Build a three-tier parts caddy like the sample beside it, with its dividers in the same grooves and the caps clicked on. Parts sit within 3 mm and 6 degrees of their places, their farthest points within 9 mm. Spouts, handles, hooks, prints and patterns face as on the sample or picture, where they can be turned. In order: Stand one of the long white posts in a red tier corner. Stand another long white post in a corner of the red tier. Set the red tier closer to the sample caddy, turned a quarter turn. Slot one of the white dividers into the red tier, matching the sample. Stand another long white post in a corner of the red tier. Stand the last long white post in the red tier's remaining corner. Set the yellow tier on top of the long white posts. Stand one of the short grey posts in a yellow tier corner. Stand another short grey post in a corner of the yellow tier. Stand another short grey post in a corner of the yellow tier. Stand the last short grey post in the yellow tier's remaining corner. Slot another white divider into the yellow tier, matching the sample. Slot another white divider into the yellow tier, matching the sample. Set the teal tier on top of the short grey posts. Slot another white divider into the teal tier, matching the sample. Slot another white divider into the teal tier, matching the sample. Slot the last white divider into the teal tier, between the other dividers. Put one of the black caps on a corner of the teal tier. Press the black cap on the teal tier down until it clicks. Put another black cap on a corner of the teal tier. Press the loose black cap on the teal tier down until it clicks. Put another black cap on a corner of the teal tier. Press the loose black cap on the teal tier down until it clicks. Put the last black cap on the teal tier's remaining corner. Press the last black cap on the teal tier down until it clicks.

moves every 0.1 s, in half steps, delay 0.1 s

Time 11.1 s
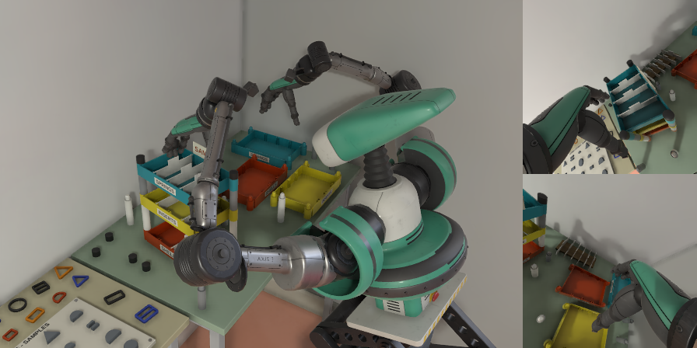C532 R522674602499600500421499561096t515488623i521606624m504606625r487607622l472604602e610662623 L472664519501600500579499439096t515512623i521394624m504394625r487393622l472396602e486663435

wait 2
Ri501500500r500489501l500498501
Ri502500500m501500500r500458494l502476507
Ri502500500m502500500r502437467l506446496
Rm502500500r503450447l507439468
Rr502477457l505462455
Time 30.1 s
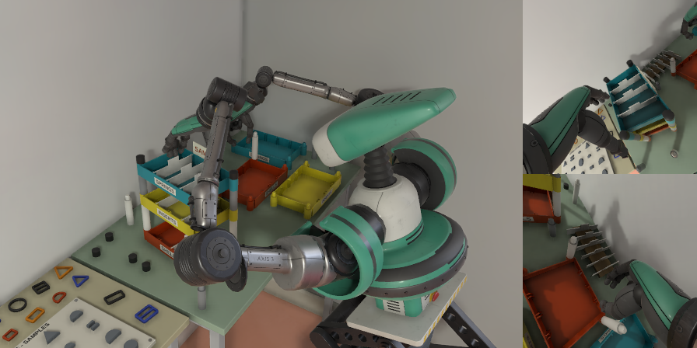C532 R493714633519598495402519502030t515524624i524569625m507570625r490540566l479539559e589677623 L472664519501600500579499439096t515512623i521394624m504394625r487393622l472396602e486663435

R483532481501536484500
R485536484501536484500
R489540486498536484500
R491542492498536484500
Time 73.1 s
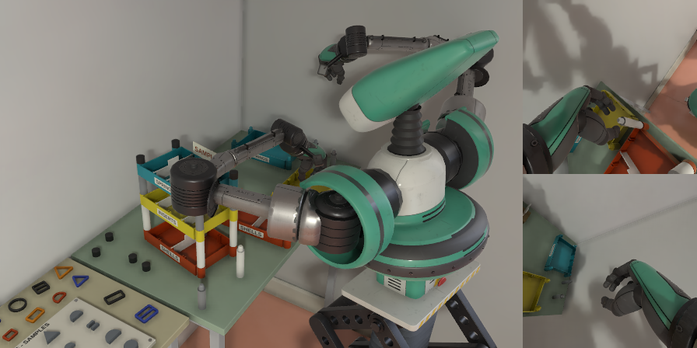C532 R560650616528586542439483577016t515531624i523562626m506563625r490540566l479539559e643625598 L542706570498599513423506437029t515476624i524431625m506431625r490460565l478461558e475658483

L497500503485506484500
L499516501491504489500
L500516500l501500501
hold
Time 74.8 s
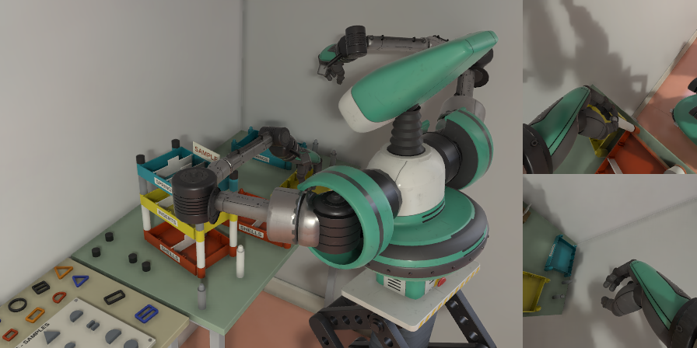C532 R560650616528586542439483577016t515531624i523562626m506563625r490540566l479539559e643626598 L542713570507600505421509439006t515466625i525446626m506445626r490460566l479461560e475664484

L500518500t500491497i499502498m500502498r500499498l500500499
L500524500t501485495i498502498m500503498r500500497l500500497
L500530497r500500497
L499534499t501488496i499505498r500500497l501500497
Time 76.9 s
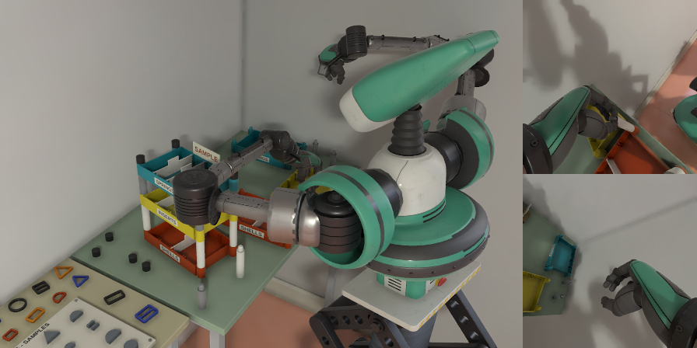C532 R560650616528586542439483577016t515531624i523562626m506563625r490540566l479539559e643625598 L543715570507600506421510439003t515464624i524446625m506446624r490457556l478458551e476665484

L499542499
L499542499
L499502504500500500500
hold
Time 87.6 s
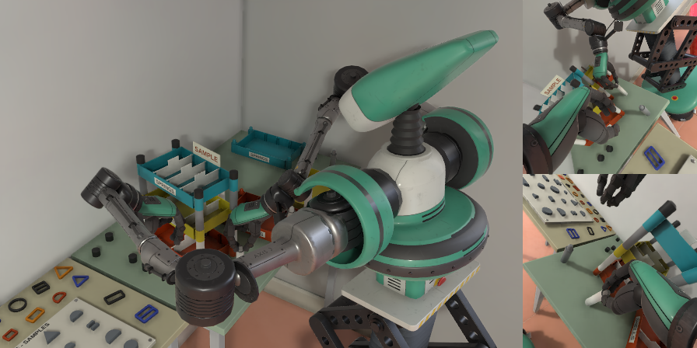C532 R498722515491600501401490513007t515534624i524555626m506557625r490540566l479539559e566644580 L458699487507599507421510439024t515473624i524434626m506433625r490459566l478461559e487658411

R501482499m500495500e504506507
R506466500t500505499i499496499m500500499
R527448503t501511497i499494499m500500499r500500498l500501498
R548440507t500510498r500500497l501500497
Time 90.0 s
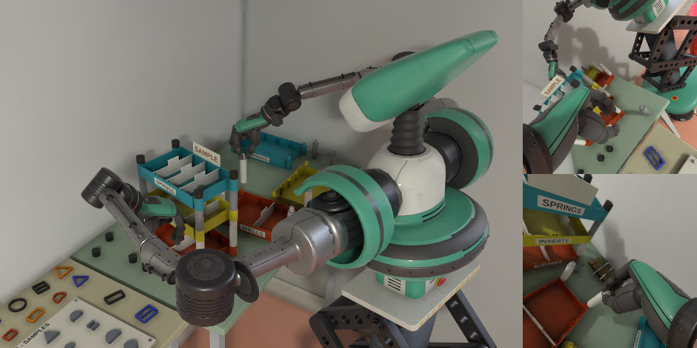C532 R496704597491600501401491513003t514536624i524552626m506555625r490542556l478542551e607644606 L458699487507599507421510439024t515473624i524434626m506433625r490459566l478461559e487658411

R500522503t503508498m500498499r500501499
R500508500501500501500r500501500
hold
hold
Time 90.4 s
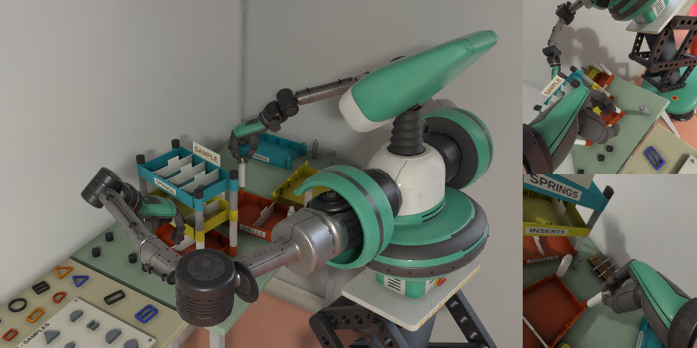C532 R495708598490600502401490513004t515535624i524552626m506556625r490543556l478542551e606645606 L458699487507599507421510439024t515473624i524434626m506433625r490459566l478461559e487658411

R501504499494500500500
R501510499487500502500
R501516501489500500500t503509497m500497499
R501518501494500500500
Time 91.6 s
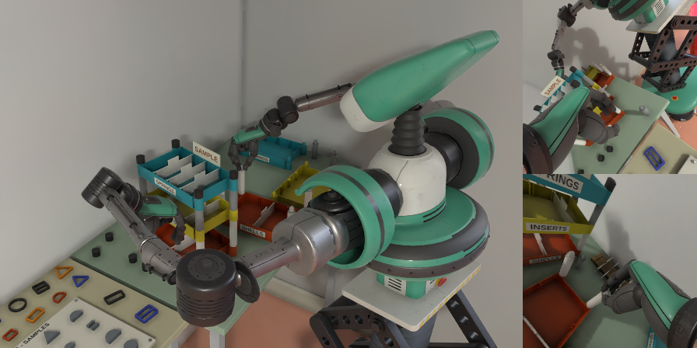C532 R495714597488599496402489513003t515535624i524551626m506555624r490543556l478542551e606648606 L458699487507599507421510439024t515473624i524434626m506433625r490459566l478461559e487658411

R504550501
R504556501
hold
hold
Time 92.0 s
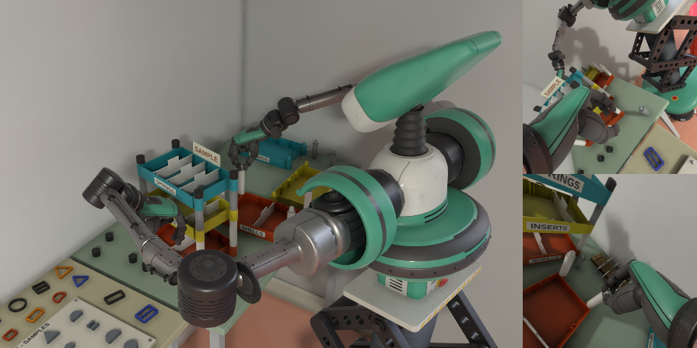C532 R495714597487599496402488513000t514537623i524551625m506555623r490543556l478542551e606649606 L459698486507599508421510439024t515473624i524434626m506433625r490459566l478461559e487658411

R503538503
R503522503
R501510501
R503500500
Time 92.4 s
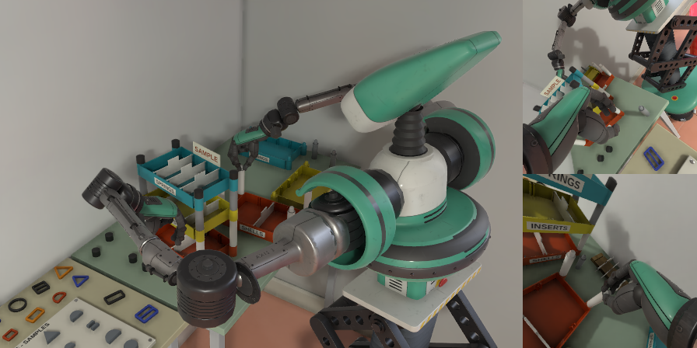C532 R495714597488599496401489513001t515537623i524551625m506555623r490543556l478542551e606649606 L458699486507599507421510439024t515473624i524434626m506433625r490459566l478461559e487658411

R503500500
R503500500
hold
Rt501510497i498495498m500497499
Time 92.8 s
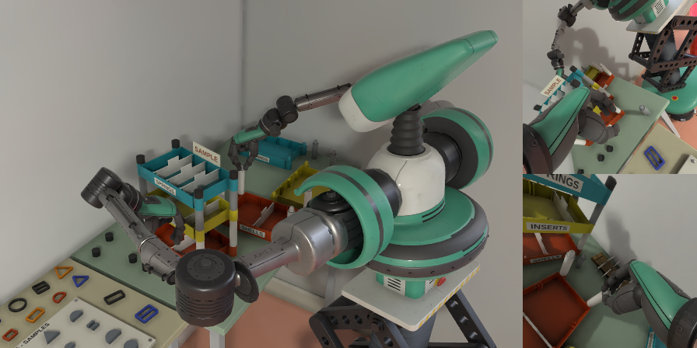C532 R495714597490599496401490513003t515536624i524551625m506555624r490543556l478542551e606649606 L458699487507599507421510439024t515473624i524434626m506433625r490459566l478461559e487658411

Rt501506499i499497500m500498500
R500498500t500502500i500499500m500499500
Rt500499500i500500499m500501500
R500496500i500501499
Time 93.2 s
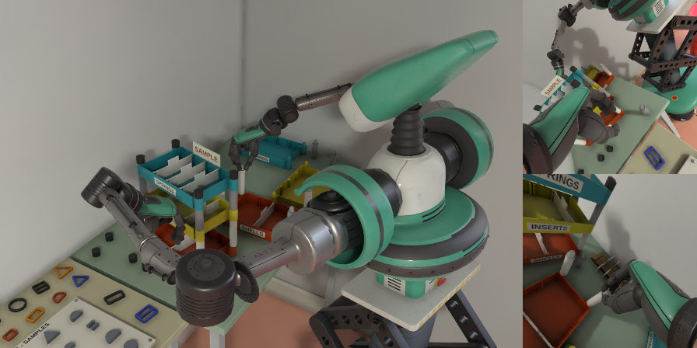C532 R496714597490599496401490513004t515535625i525552626m506556625r490543556l478542551e606649606 L458699487507599507421510439024t515473624i524434626m506433625r490459566l478461559e487658411

R500492500t500499499i500502499m500502499
R500478500t500498500i500502500m500503500
R503466503t500494500i500507500m500506500r500499501l500499501e504484498
R513462509500504494500t500489500i500515500m500511501r500500503e510478498
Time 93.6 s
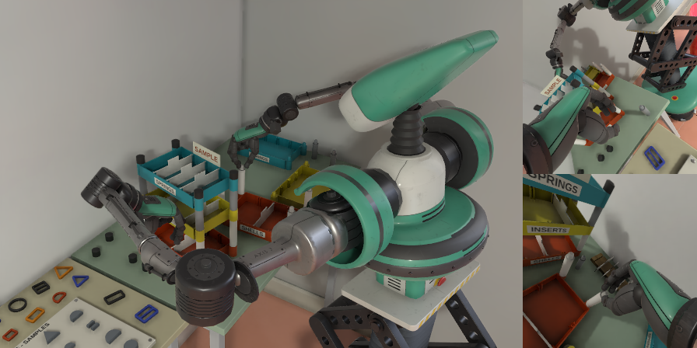C532 R496710598490599496401490513011t515532624i525556625m506560624r490543556l478541551e607647606 L458699487507599507421510439024t515473624i524434626m506433625r490459566l478461559e487658411

R528468517498510487500t500492500r500498506l500498505e513474498
R551490531496514480500t500496500i499509500r500499503l500499504
R570512546493518475500r500497504l501498504
R583530555493522472500m500501500r500498503l501499503
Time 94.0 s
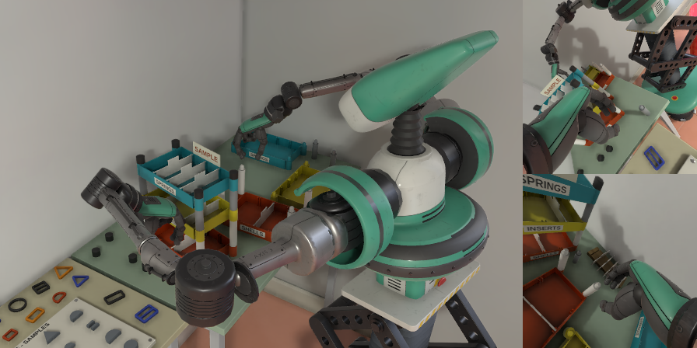C532 R505707603501600494403503522030t515524624i524569625m506569625r490541561l478539556e612644607 L458699487508599507421510439024t515473624i524434626m506433625r490459566l478461559e487658411

R587544556493524469500e531504505
R586552555495524468500r500500502e523500502
R580556552495522468500l500500501
R570566546495522468500r500501502l500500501
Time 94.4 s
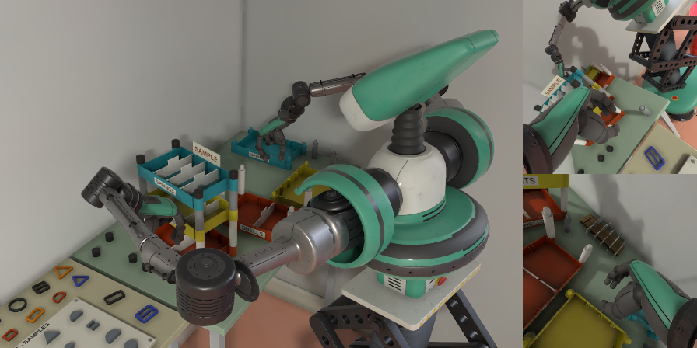C532 R521716613518598488409521536030t515524624i524569625m506569625r490539564l479539558e617645607 L458699487507599507421510439024t515473624i524434626m506433625r490459566l478461559e487657411

R558574537495520470500l500500501
R535564524496514480500
R516550512498508490500
R503526503
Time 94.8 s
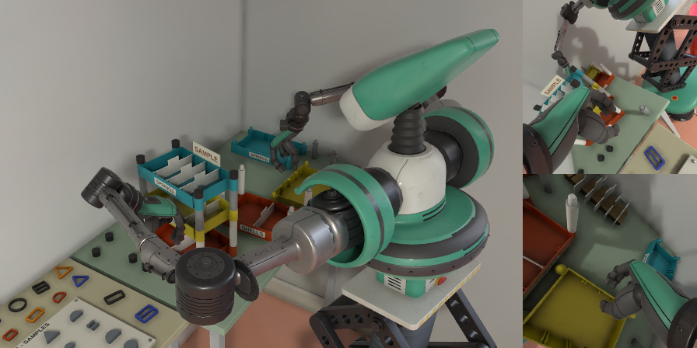C532 R532729620533593481419538545030t515524624i524569625m507569625r490540566l479539559e616648608 L458699487507599507421510439024t515473624i524434626m506433625r490459566l478461559e487657411

R500508500
hold
hold
R500516500t500505500i500496500m500496500
R500530500e489506500
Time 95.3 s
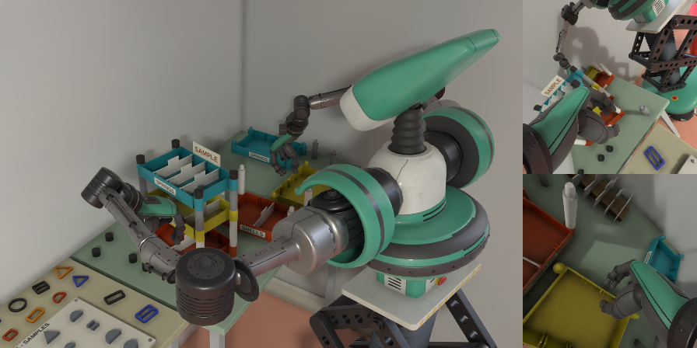C532 R532731620533592481420538546030t515524624i524569625m507569625r490540566l479539559e615650608 L458699487507599507421510439024t515473624i524434626m506433625r490459566l478461559e488657411

R501538499499500499500m500496500
R499532499t500504500i500496500m500496500
R500528497t500504500m500496500
R500524500i500496500m500496500
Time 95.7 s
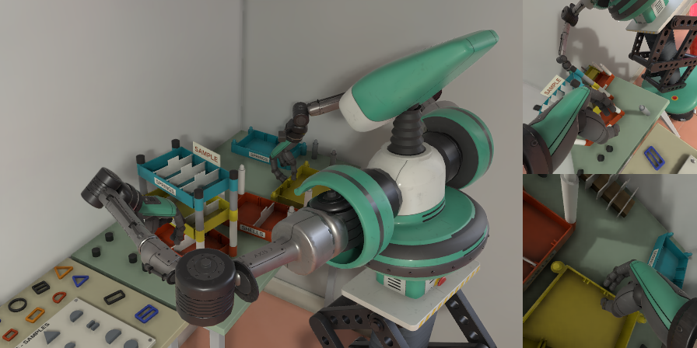C532 R532738619534592481420539546021t515529624i524565625m506565625r490540566l479539559e613652608 L458699487507599507421510439024t515473624i524434626m506433625r490459566l478461559e487658411

R501516501t500504500i500496500m500495500
Rt500504500i500496500m500495500
Rt500504500i500496500m500495500
Rt500499500i500496500m499500500
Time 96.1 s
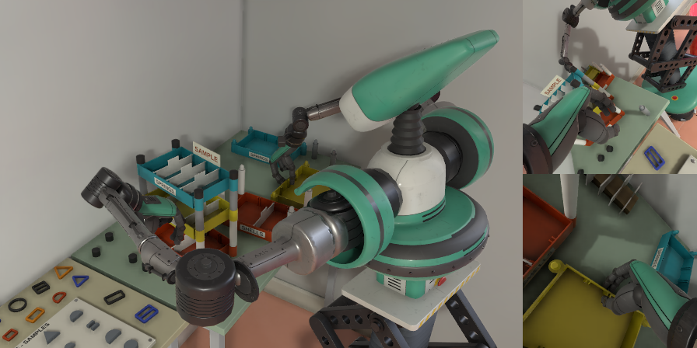C532 R532741620534592481420539546011t515533624i524560625m507559625r490540566l479539559e612654608 L458699487507599507421510439024t515473624i524434626m506433625r490459566l478461559e487658411

Ri500495500m500501500
R501500499t501508498i499498499m500497498l500501500
Rt501515495i499497498m500493497r500500497l501501498
R501498499t502521493i498494497m499491496
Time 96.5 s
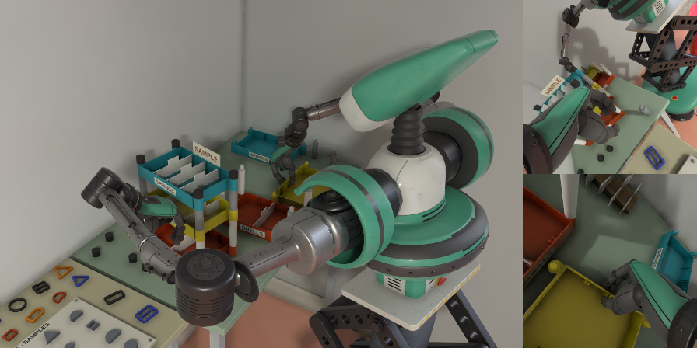C532 R532741619534592481420539546009t515533624i524557625m506558625r490540566l478539559e613654608 L458699487507599507421510439024t515473624i524434626m506433625r490459566l478461559e487658411

R500486500t502518494m499492497r500500497l501500497
R500474500r500500497
R499460501m500491496l500500498
R500452500500504500500i499492497r500500497l500500498
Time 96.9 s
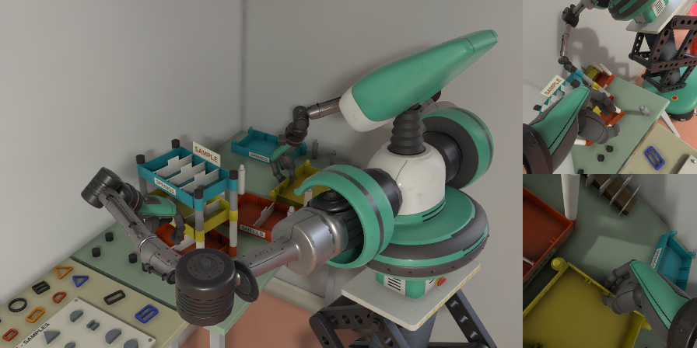C532 R532739619533592481420539546007t515536624i523558625m506558625r490540562l479539556e613653608 L458699487508599507421510439024t515473624i524434626m506433625r490459566l478461559e487658411

R500446500499516499500
R501442501499530499500t501516494r500500497l500501498e506468497
R501440501499538499500
R501440501499538499500
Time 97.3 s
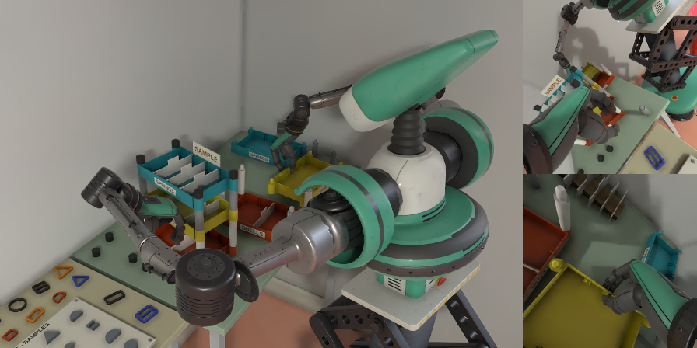C532 R532728620530592476427538556007t515535624i524558625m507558625r491540559l479540553e616646608 L458699487507599507421510439024t515473624i524434626m506433625r490459566l478461559e487658411

R501440501499538499500i498493498r499501498l500501498
R501440499497538497500
R500440497497538497500
R498442493499538499500r500502499l500501499
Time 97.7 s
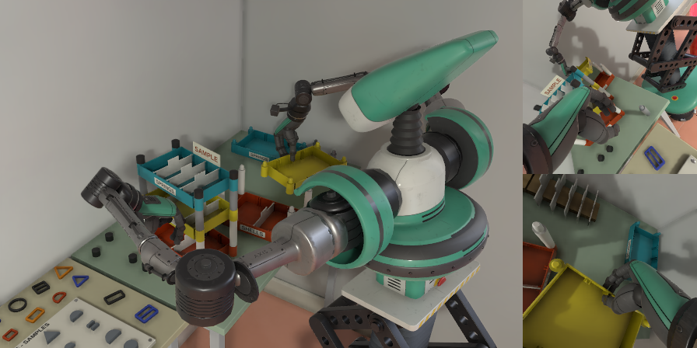C532 R532716619523592468445540574007t515535624i523558625m507558625r490541557l478541551e617642607 L458699487507599507421510439024t515473624i524434626m506433625r490459566l478461559e487658411

R498444487499538499500e497470492
R497444483499538499500e495466490
R495448476499538499500
R490450469499536499500
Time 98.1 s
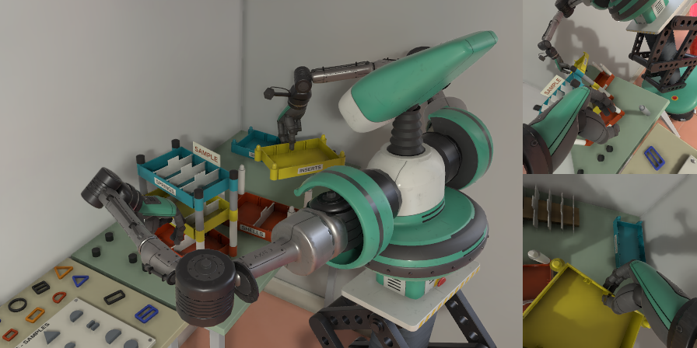C532 R531704617513592462467540585008t515535624i523558625m507558625r490543556l478542551e617635605 L458699487507599507421510439024t515473624i524434626m506433625r490459566l478461559e488657411

R490462461497536497500
R486466457499538499500
R485476451499538499500
R485482448497538500500e477476487
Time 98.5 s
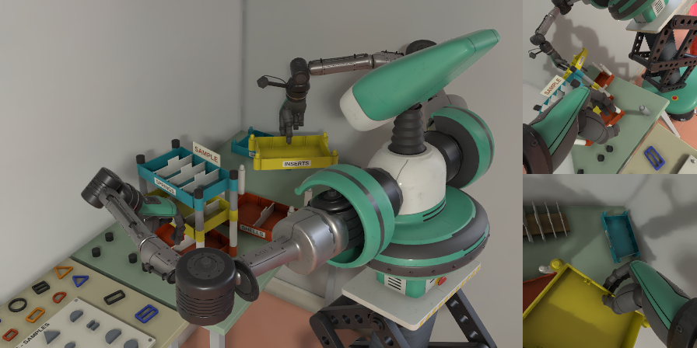C532 R529698610505591460487541591007t515535624i523558625m507558625r490543556l478542551e615632604 L458699487507599507421510439024t515473624i524434626m506433625r490459566l478461559e487657411

R484488447497538500500
R484494447497538500500
R482498445499538499500
R484504447499538499500
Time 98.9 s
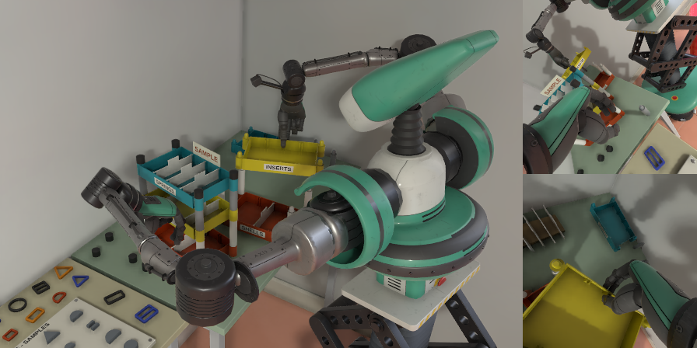C532 R524695598492591459515541590007t515536624i523558625m507558625r490543556l478542551e608628601 L458699487507599507421510439024t515473624i524434626m506433625r490459566l478461559e487658411

R487516450496538499500
R489526457497536500500
R492534471497526500500
R497532486497514500500
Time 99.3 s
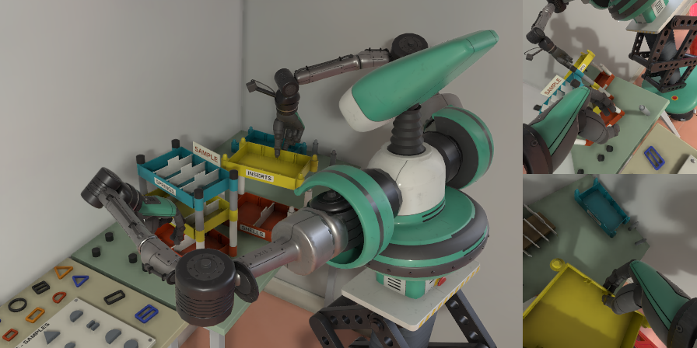C532 R521699588482591462537542583007t515535624i523558625m507558625r490543556l478542551e602628599 L458699487507599507421510439024t515473624i524434626m506433625r490459566l478461559e487658411

R500520497
hold
hold
hold
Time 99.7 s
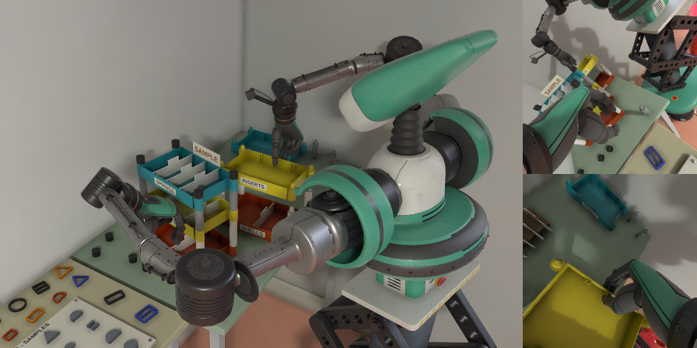C532 R521703587481590462541543581007t515535624i523558625m507558625r490543556l478542551e601629599 L458699487507599507421510439024t515473624i524434626m506433625r490459566l478461559e487658411

hold
R500508500506498500500e494492495
R497518500511496500500
R499516499
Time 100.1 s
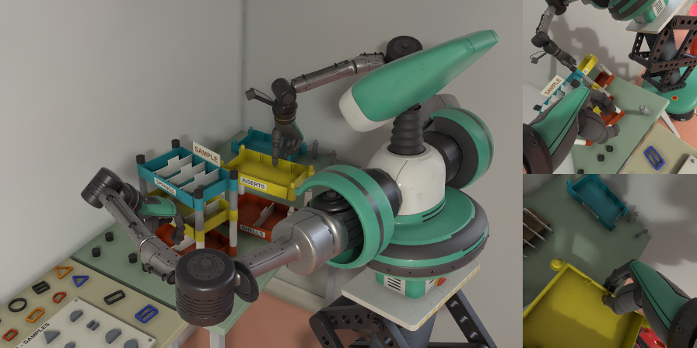C532 R521704587482591464540541582007t515535624i523558625m507558625r490543556l478542551e599628598 L458699487507599507421510439024t515473624i524434626m506433625r490459566l478461559e487657411

R499510499503498500500t501515495i499493497m499490495
hold
hold
hold
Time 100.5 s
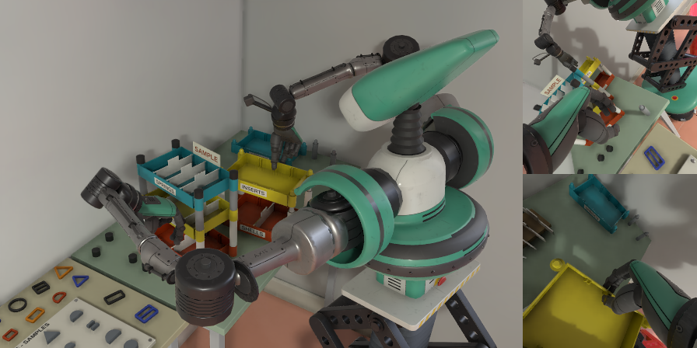C532 R520707587483592466539538584008t515535624i523557625m506557625r490543556l478542551e599629598 L458699487507599507421510439024t515473624i524434626m506433625r490459566l478461559e487657411

hold
hold
R503500500499500499500
hold
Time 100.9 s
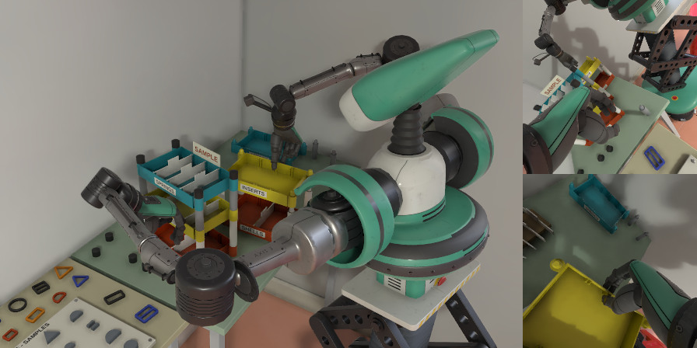C532 R520707587483592466539538584007t515535624i523557625m506557625r490543556l478542551e599629598 L458699487507599507421510439024t515473624i524434626m506433625r490459566l478461559e487657411

R501504501497500500500
R501506501
R501510501
R501510499
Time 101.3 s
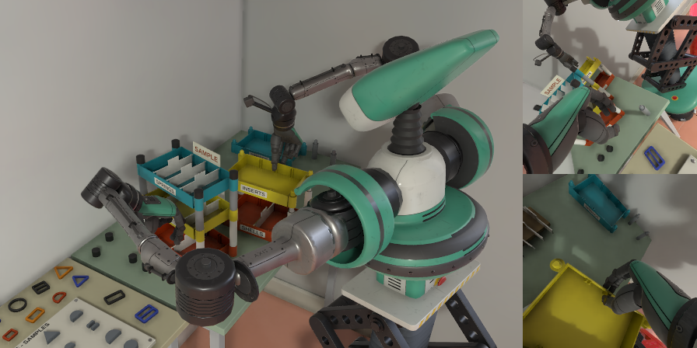C532 R521708587483592465539539584007t515535624i523557625m506557625r490543556l478542551e599630599 L458699487507599507421510439024t515473624i524434626m506433625r490459566l478461559e487657411

hold
R500502500
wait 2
R501504499500500500500
R501510499
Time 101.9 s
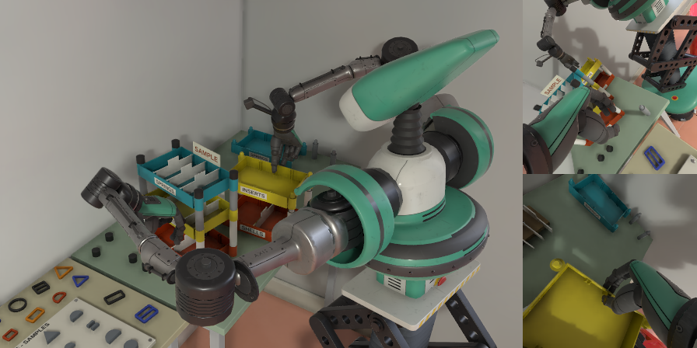C532 R520709587483592465539539584007t515535624i523557625m506557625r490543556l478542551e598630599 L458699487507599507421510439024t515473624i524434626m506433625r490459566l478461559e487657411

R501514499
R503514500500500500500
hold
hold
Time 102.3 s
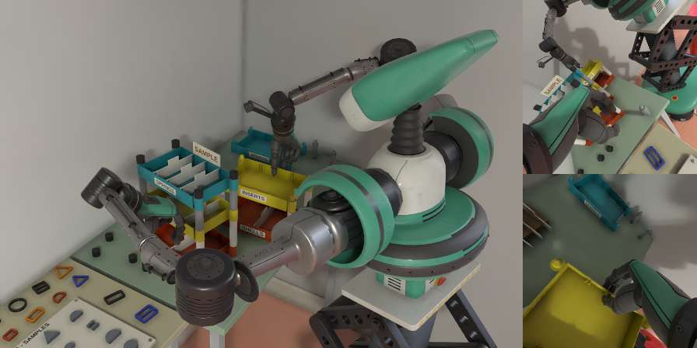C532 R521712587483592466539538584007t515535624i523557625m506557624r490543556l478542551e598631599 L458699487507599507421510439024t515473624i524434626m506433625r490459566l478461559e487657411

R500500500501500499500t501512496i500496499m499493497
R500498500t500504499i500499500m500498499
R500496500500500500500t500499500i500501500m500501500
Rt500499500
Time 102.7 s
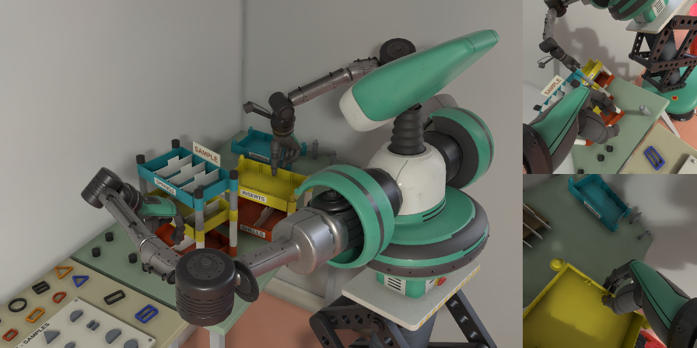C532 R521711587484593467539537584008t515534624i524558625m506557624r490543556l478542551e597631599 L458699487507599507421510439024t515473624i524434626m506433625r490459566l478461559e487657411

Rt500498500i500502500m500502500
R501494501t500498500i500502500m500503500
R500484500t500495500i500506500m500506500r500499501l500499501
R500472500t500493499i500508500m500509500r500497503
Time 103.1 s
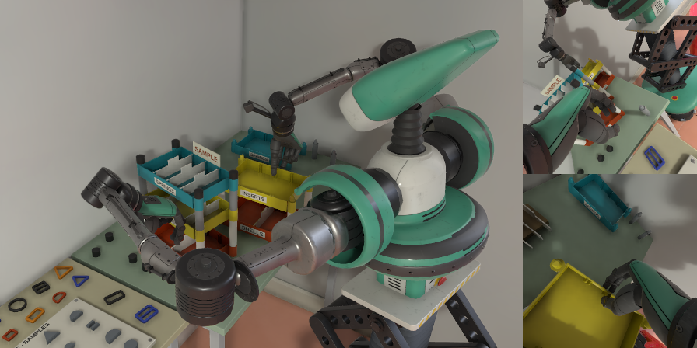C532 R521711587483593466539537584014t514531625i524560625m506560624r490543556l478542551e598630599 L458699487507599507421510439024t515473624i524434626m506433625r490459566l478461559e487657411

R499458499500496500500t500494500m500508501r500498506l501498505
R496450499501492501500i500505501r500499504l501499503e508476491
R484454496504480504500r500500503l501499506
R472462495506470505500t501500500i500501500r500500502
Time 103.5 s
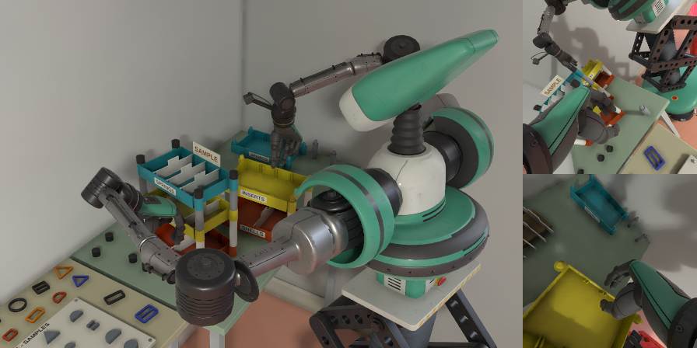C532 R520704587484593466537537585028t514525624i524568625m506568625r490540561l478540554e599628598 L458699487507599507421510439024t515473624i524434626m506433625r490459566l478461559e487658411

R463474493509462505500r500500502l500499504
R459482494509462505500r500500502l500500502
R456488492509462505500r500500502l500500501
R456492492509462508500r500500502
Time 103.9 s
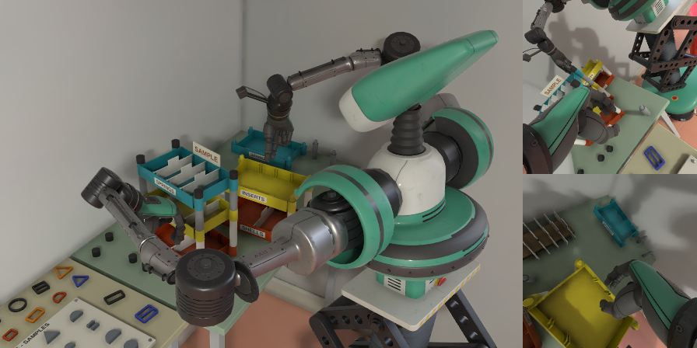C532 R513697586489594468511533594029t515525624i524568625m506569625r490540564l478539559e596626596 L458699487507599507421510439024t515473624i524434626m506433625r490459566l478461559e487658411

R456496492509462508500r500500502
R456498492507462507500e481500491
R453498492509462505500
R454498493510462507500
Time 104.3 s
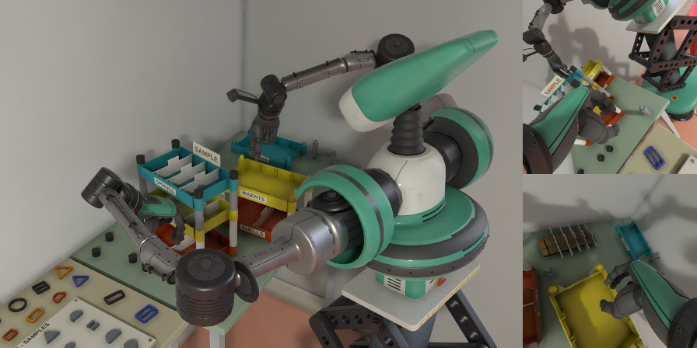C532 R505697585493595471487528595029t515525624i524568625m506569625r490540566l478539559e593627595 L458699487507599507421510439024t515473624i524434626m506433625r490459566l478461559e487658411

R456500492509462508500
R456500492509462508500
R456500492507462507500
R456502492507462507500
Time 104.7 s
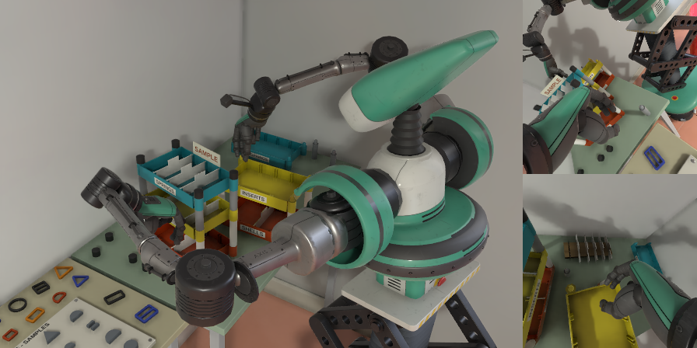C532 R495697583496597476461521590029t515525624i524568625m506569625r490540566l478539559e589628593 L458699487507599507421510439024t515473624i524434626m506433625r490459566l478461559e487658411

R456502492509462508500e483510495
R454502490509462508500e483512495
R456502492509462508500e480510492
R456506492507464507500e479518494
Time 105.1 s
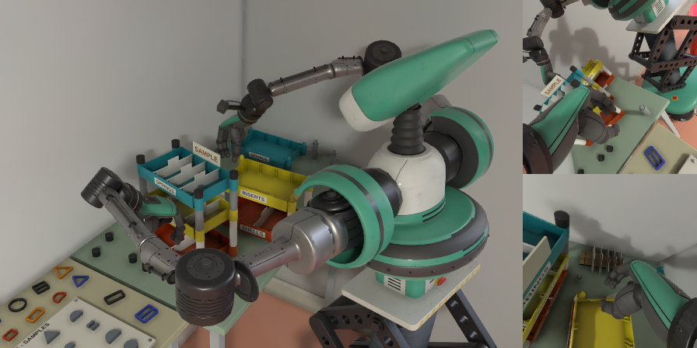C532 R486697582497598481437513577029t515525624i524568625m506569625r490540566l478539559e585631592 L458699487507599507421510439024t515473624i524434626m506433625r490459566l478461559e487657411

R457510493509464505500
R459512492507462507500
R461518492509462508500
R464522494509462508500
